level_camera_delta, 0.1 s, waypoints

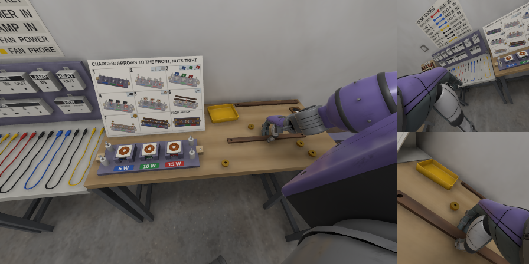R 291 486 403, 0 100 0, -9 0 100, 19, tips 15 30 125, 24 64 125, 7 64 125, -10 40 66. L -389 124 -134, 0 100 0, 53 0 -85, 96, tips 15 12 123, 21 -106 124, 4 -106 125, -13 -107 122. Base. Head -32 49. Camera 501, 0 75 66, 100 0 0

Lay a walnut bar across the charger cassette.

R499500500499501500483t502518493i499492497m500492496r500500497 L500500500 B500500500 E501499
